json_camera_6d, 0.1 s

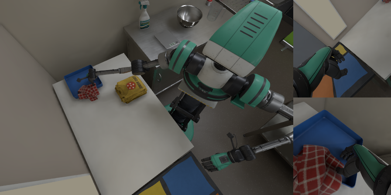R -463 -126 1219, -4 56 83, -55 -70 45, 36, tips 15 21 124, 21 73 125, 4 72 125, -12 73 122, -27 75 109. L 354 374 847, -29 48 83, 91 -13 39, 29, tips 15 -25 124, 21 -68 126, 4 -69 125, -13 -69 122, -27 -70 109. Base. Camera 1916, 5 -43 -90
{"right": {"position": [-0.463, -0.126, 1.219], "rotation": [-0.834, 0.435, -0.338, -0.550, -0.703, 0.451], "gripper": 0.036, "thumb": [0.015, 0.021, 0.124], "index": [0.021, 0.073, 0.125], "middle": [0.004, 0.072, 0.125], "ring": [-0.012, 0.073, 0.122], "little": [-0.027, 0.075, 0.109]}, "left": {"position": [0.354, 0.374, 0.847], "rotation": [-0.300, -0.865, 0.402, 0.909, -0.132, 0.394], "gripper": 0.029, "thumb": [0.015, -0.025, 0.124], "index": [0.021, -0.068, 0.126], "middle": [0.004, -0.069, 0.125], "ring": [-0.013, -0.069, 0.122], "little": [-0.027, -0.070, 0.109]}, "base": [0.000, 0.000, 0.000]}

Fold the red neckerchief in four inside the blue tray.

{"right": {"position": [-0.463, -0.125, 1.222], "rotation": [-0.835, 0.435, -0.338, -0.549, -0.703, 0.452], "gripper": 0.036, "thumb": [0.015, 0.021, 0.124], "index": [0.021, 0.073, 0.125], "middle": [0.004, 0.073, 0.126], "ring": [-0.012, 0.073, 0.122], "little": [-0.027, 0.075, 0.109]}, "left": {"position": [0.354, 0.374, 0.847], "rotation": [-0.300, -0.865, 0.402, 0.909, -0.132, 0.395], "gripper": 0.029, "thumb": [0.015, -0.024, 0.124], "index": [0.021, -0.068, 0.126], "middle": [0.004, -0.069, 0.126], "ring": [-0.013, -0.068, 0.122], "little": [-0.027, -0.070, 0.109]}, "base": [0.000, 0.000, 0.001]}
